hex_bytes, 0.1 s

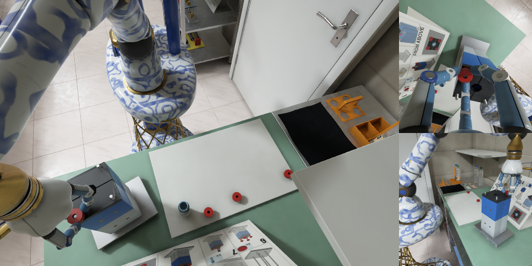R -236 453 66, 0 100 0, -34 0 94, 25, tips 0 -20 146, 18 9 146, -18 11 146. Base. Camera 1535, 2 87 50, 100 -3 0

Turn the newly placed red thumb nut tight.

800800800800800800CE08007E58068118098037F4807801800800800
